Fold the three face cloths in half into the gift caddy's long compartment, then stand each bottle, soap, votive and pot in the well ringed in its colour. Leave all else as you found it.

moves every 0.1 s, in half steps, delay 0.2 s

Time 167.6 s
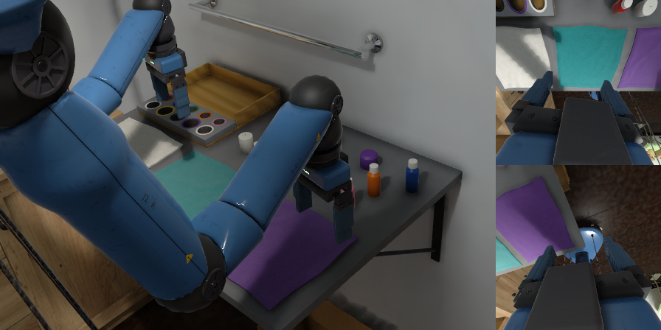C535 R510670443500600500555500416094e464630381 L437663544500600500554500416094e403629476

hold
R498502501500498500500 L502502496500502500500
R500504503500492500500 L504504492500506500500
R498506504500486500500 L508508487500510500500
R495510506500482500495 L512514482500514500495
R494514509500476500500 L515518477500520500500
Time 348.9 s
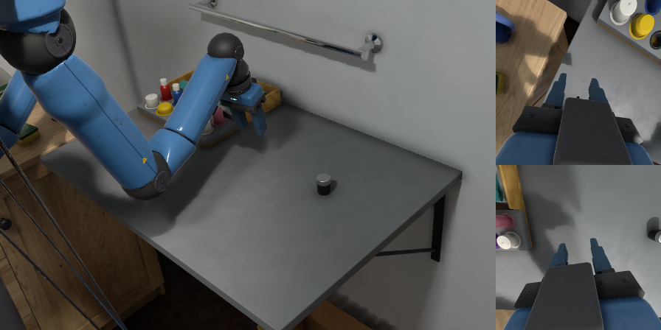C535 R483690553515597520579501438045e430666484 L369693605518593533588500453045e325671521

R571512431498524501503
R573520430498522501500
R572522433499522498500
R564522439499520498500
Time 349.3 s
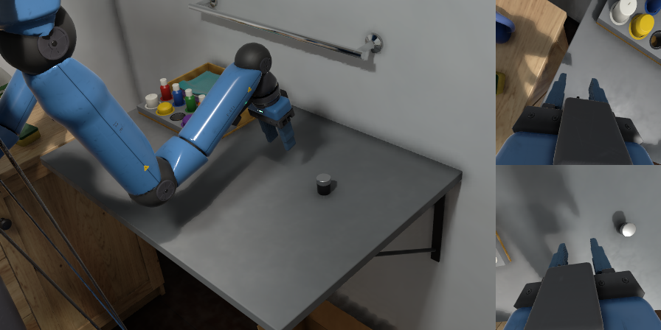C535 R499692537518597517566501425045e434666479 L369693605518593533588500453045e325671521

R556518447499518498500
R544516456499516498500
R536514464500512500500
R527510473500508500500
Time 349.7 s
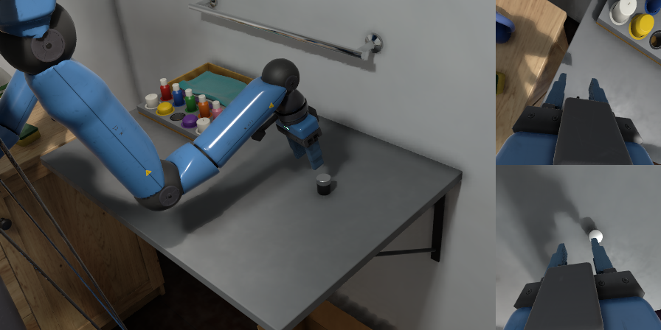C535 R511697526520597513555500417048e437666476 L370693605518593533588500453045e325671521

R520506483499506498500
R510504490
R502500496500502500500
hold
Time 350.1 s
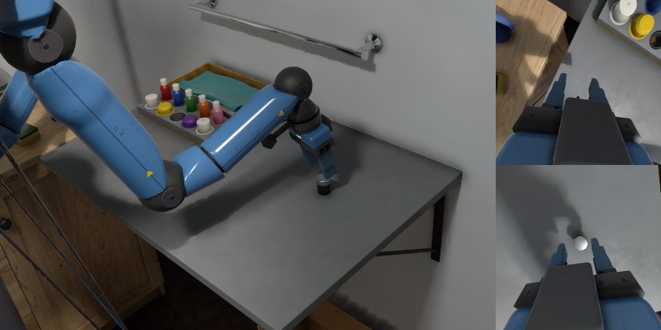C535 R516699521521597512551500414048e438666475 L370693605518593533588500453045e325671521

hold
R500506500
R501514502
R500524500
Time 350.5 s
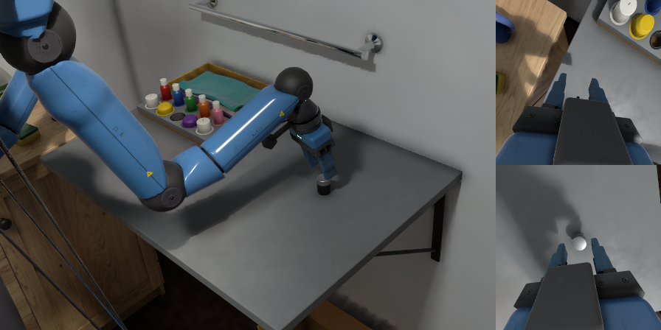C535 R516699521521597512551500414048e438666475 L369693605518593533588500453045e325671521

R500528500
R499526498
R500522500
R500518500
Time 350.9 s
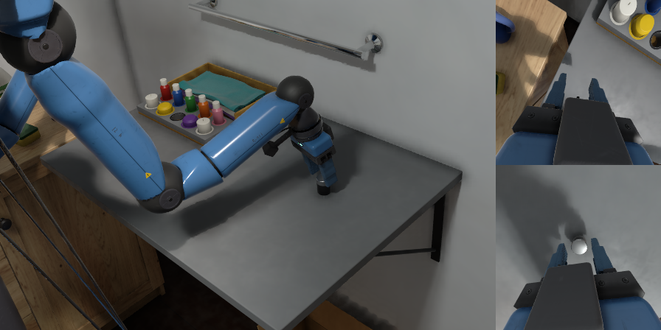C535 R516705521521597512551500414048e437666474 L369693605518593533588500453045e325671521

R500512500
hold
hold
R500498500500500500484
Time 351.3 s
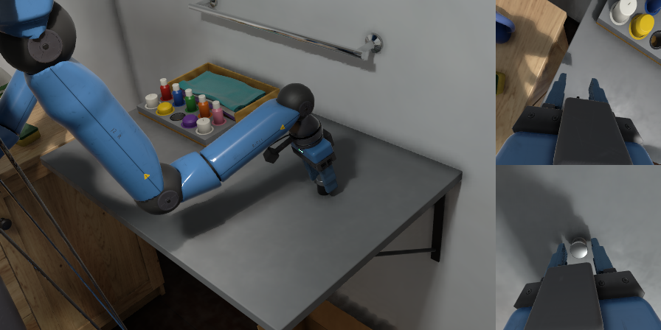C535 R516708521521597512551500414048e437667474 L369693605518593533588500453045e325671521

hold
R500500500
hold
R500500500500500500491
hold
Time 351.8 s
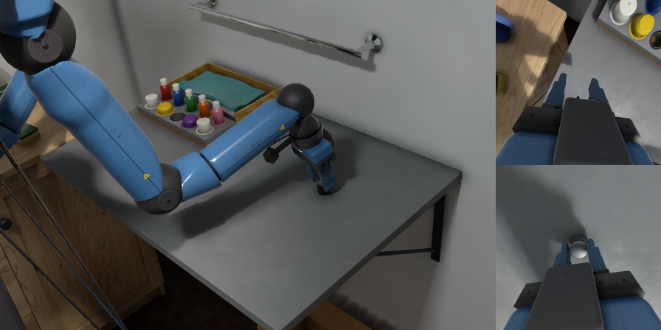C535 R516708521521597512551500414032e437666474 L369693605518593533588500453045e325671521

hold
hold
hold
R500500500500500500504
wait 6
R500490500
R500478500
R498468501
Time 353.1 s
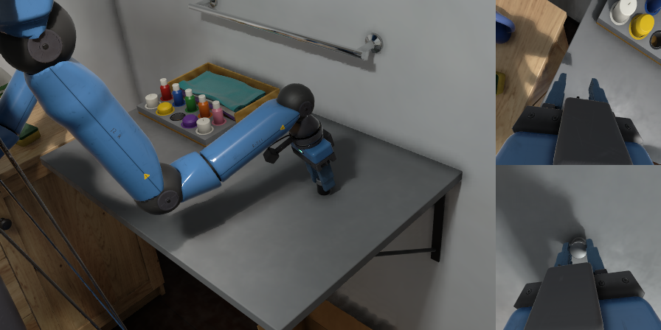C535 R516707521521597512551500414031e437666474 L369693605518593533588500453045e325671521

R497460502500498500500
R489448508500496500500
R477442519500492500500
R462454533500488500500
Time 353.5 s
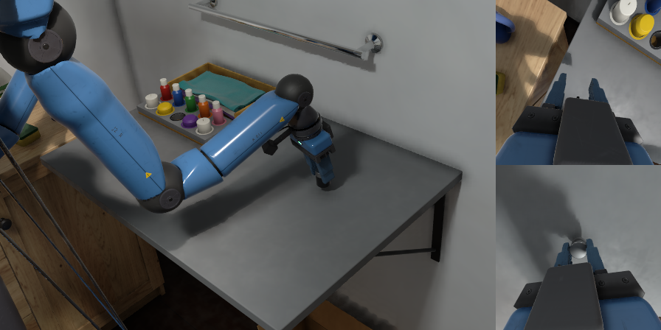C535 R516700521521597512552500414031e438666475 L369693605517593533588500453045e325671521

R450470544500486500500
R440486551500484500500
R435496554500482500500
R432500556501480502500
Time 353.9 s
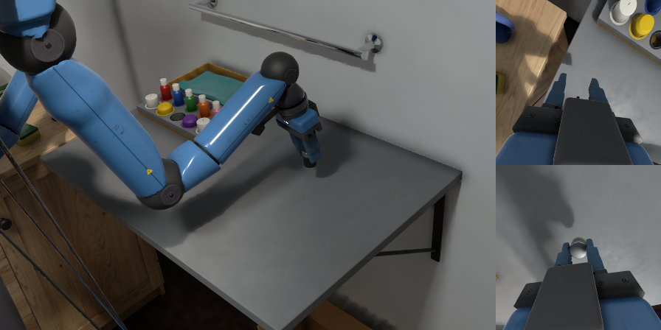C535 R506691529520597514559500419031e435666478 L369693605517593533588500453045e325671521

R429500562501480502500
R425500564500480500500
R424500565500480500500
R422498566501480502500
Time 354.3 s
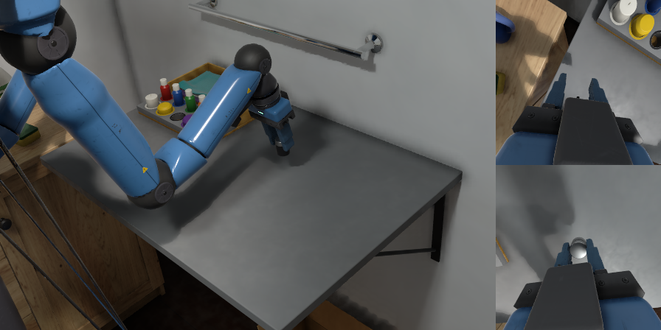C535 R491691543518597517571500429031e430667480 L369693605517593533588500453045e325671521

R422498566501480502500
R425500564500480500500
R428500564500480500500
R427498563501478502500
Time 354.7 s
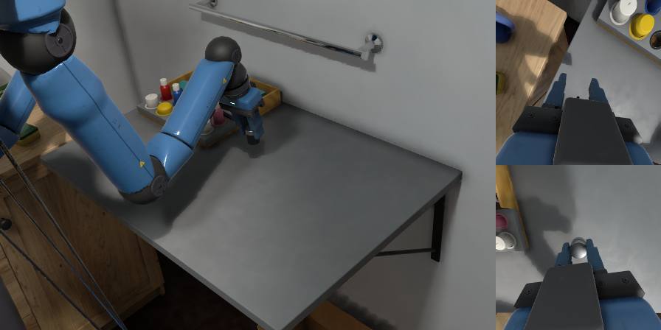C535 R474691557515597519580499441031e426666485 L369693605517593533588500453045e325671521

R426498561501478502500
R426500561501480502500
R426500561501482502500
R427498563500480500500
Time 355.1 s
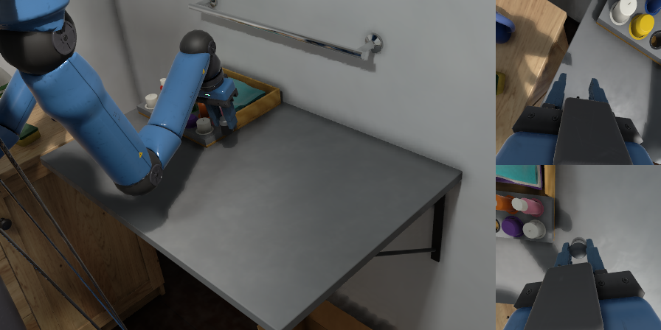C535 R458691571511597521589499454031e423665491 L369693605517593533588500453045e325671521

R431498565500480500500
R439498569501480502500
R444500570501480502500
R447500573500482500500
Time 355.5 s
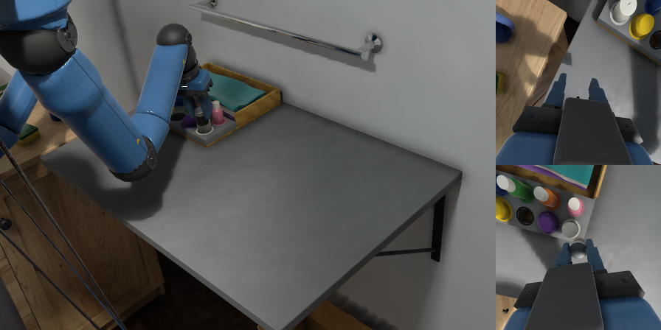C535 R442691585508597522595499468031e420661501 L369693605517593533588500453045e325671521

R450502574500482500500
R456504569501482502500
R461508558503484500500
R470520544502488499500
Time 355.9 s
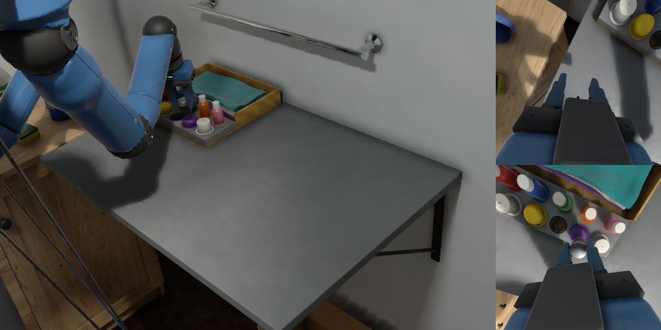C535 R430692602504597523598500482031e417654513 L369693605517593533588500453045e325671521

R479530530500492500500
R492528516
R497524507503498500500
R500516503
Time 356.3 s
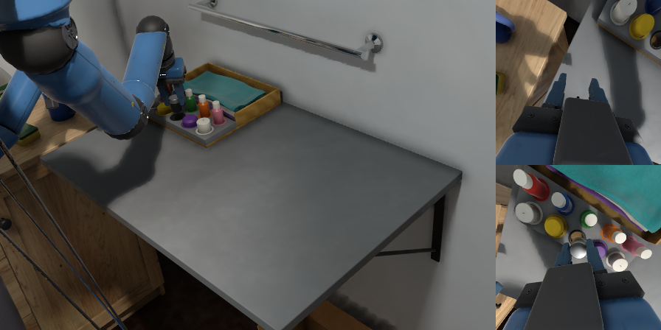C535 R424697610503597523599500490031e416650518 L369693605518593533588500453045e325671521

R499512498
hold
hold
hold
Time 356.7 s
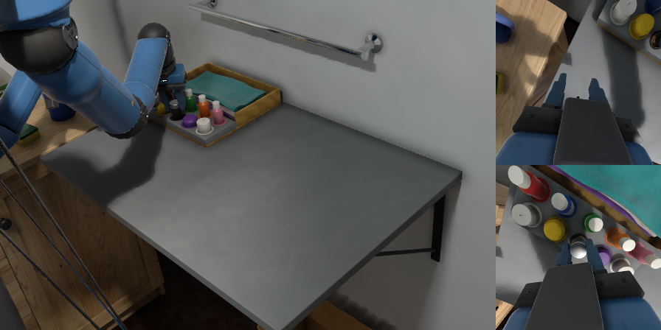C535 R424700611502597524600500491031e416650517 L369693605518593533588500453045e325671521

R500500500
R500502500
R500504500
R500504500
R500504500
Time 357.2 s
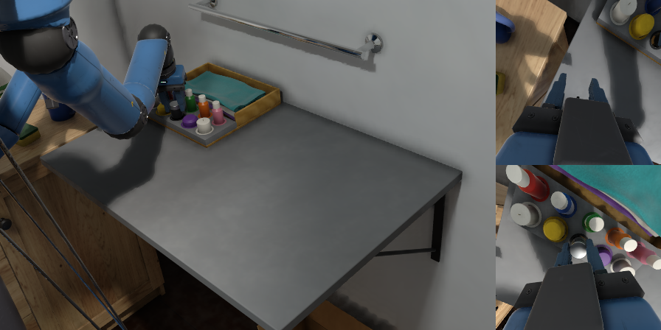C535 R424701611502597524600500491031e416650517 L369693605518593533588500453045e325671521

R500506500
R500506500
R499504498
R499502498
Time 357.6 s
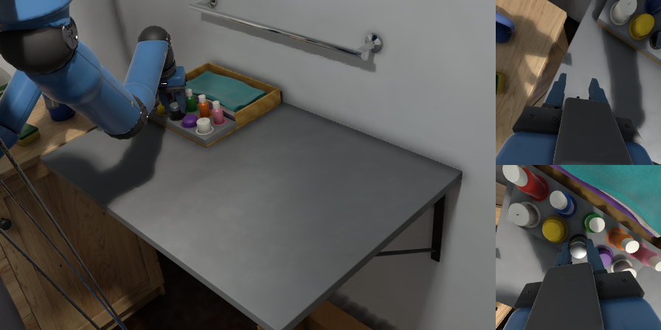C535 R424702611502597524600500491031e416650517 L369693605518593533588500453045e325671521

hold
hold
hold
R502504499
R502508499
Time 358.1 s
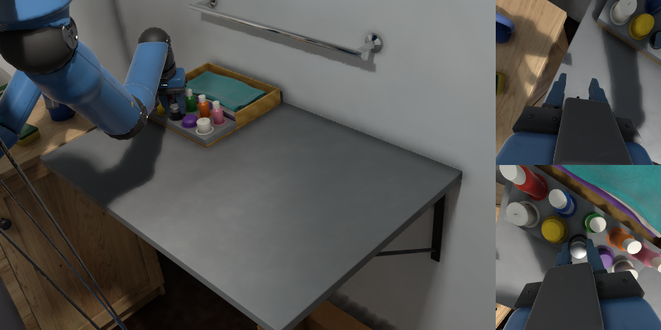C535 R424702611502597524600500491031e416650517 L369693605518593533588500453045e325671521

R500512500
R500512500
R500508500
R499506498
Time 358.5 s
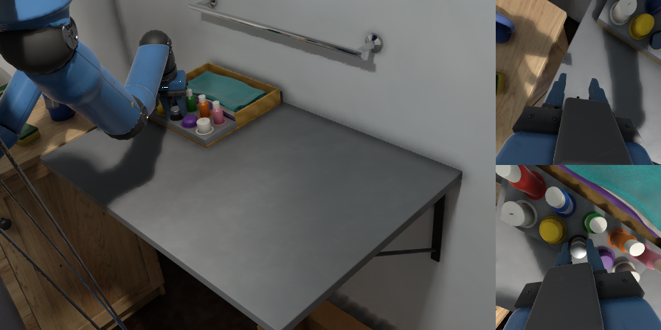C535 R424705611502597524600500491031e416650517 L369693605518593533588500453045e325671521

R499504498
hold
hold
R500502500498500501514
R500502500498500501510
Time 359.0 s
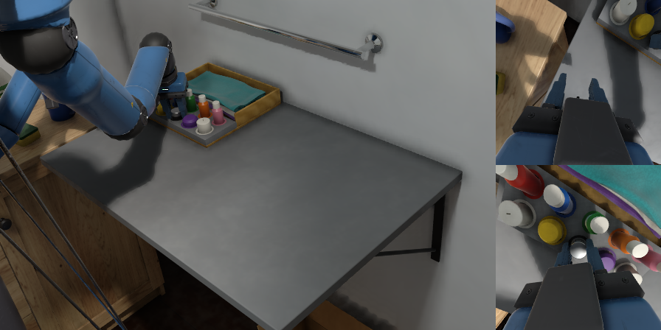C535 R424706611502597525600500491031e416650517 L369693605518593533588500453045e325671521

hold
hold
hold
hold
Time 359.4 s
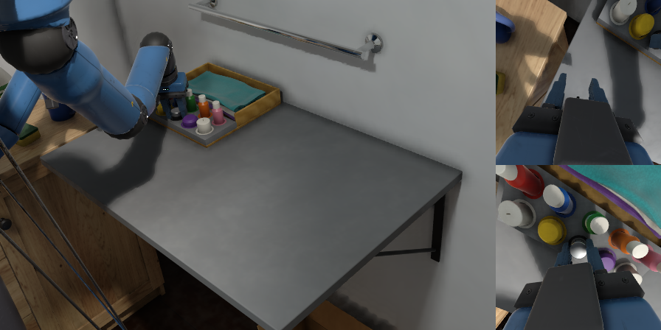C535 R424706611502597524600500491039e416650517 L369693605518593533588500453045e325671521

hold
hold
R500498500
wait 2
R500490500
R500480500
R500468497
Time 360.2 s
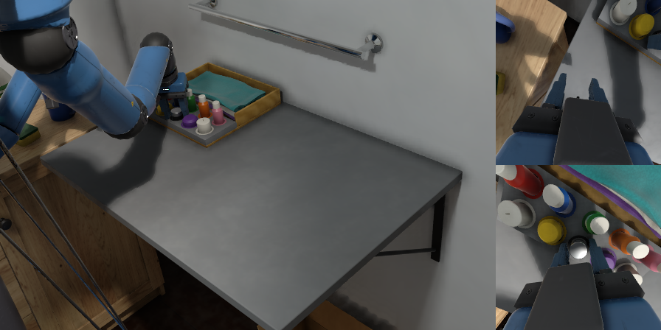C535 R424706611502597524600500491041e416650517 L369693605518593533588500453045e325671521

R499460496
R499452491
R498444484502500499505
R499442464
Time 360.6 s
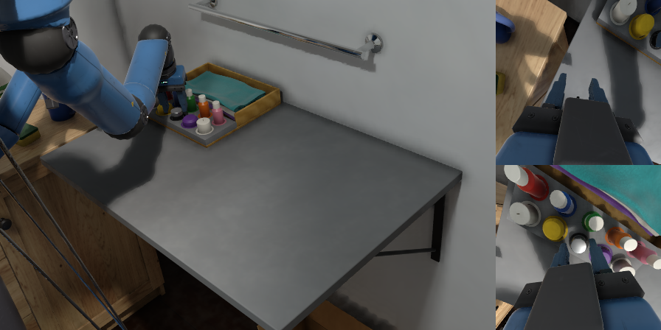C535 R424698610502597524600500491041e416650517 L369693605518593533588500453045e325671521

R498444440502500499510
R499456427504500499500
R498468422504502499510
R497478421503502500500
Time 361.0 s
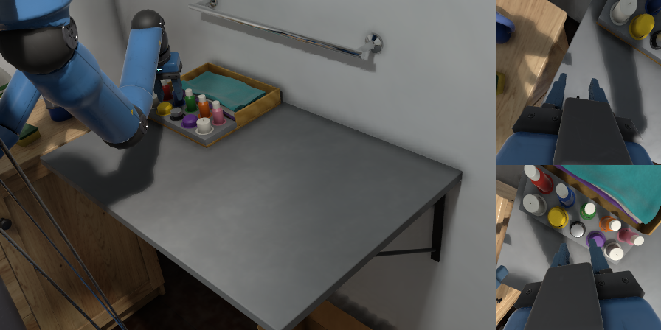C535 R424686601503596526600500491051e415657508 L369693605518593533588500453045e325671521

R497482421503502500506
R499486420504502499500
R497486418504502499504
R498490422
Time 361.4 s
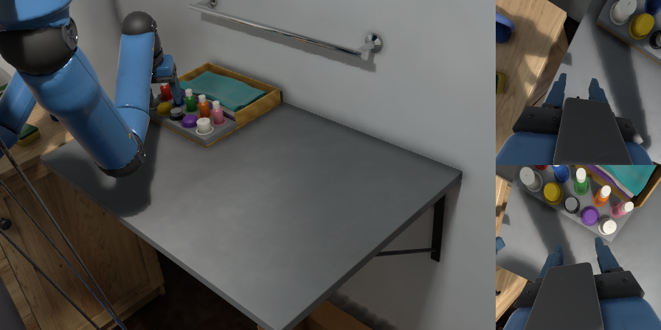C535 R423680583503595530599500489062e414664494 L369693605518593533588500453045e325671521

R498494430503500500500
R499498441
R499498451502502499504
R499498464502502499500
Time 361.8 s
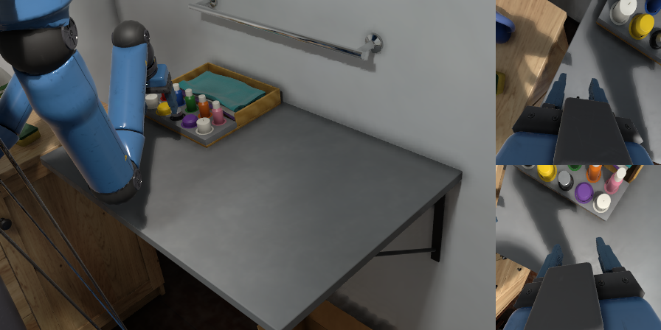C535 R423678567503594533599500489066e413669481 L369693605518593533588500453045e325671521

R498500474
R499500486
hold
hold
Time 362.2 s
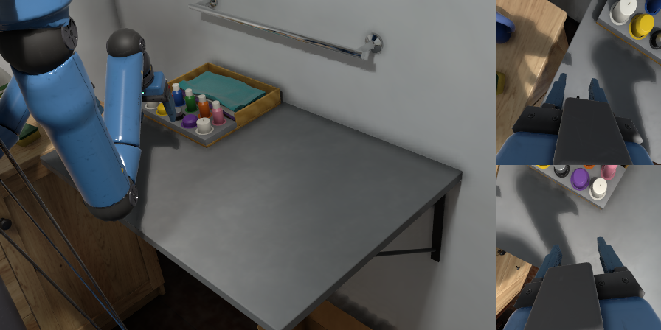C535 R422678559504594534599500488070e412670476 L369693605518593533588500453045e325671521

hold
hold
hold
hold
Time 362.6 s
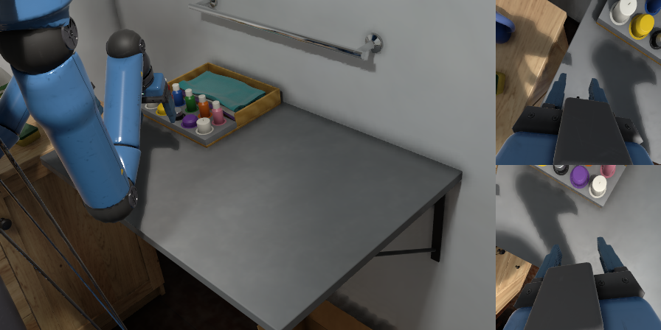C535 R422678559504594534599500488070e412670476 L369693605518593533588500453045e325671521

hold
hold
hold
hold
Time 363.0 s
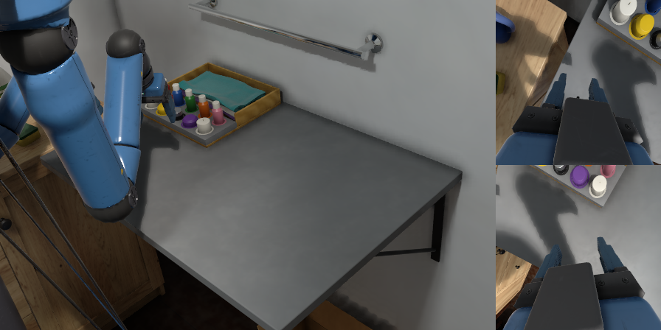C535 R422678559504594534599500488070e412670476 L369693605518593533588500453045e325671521

done
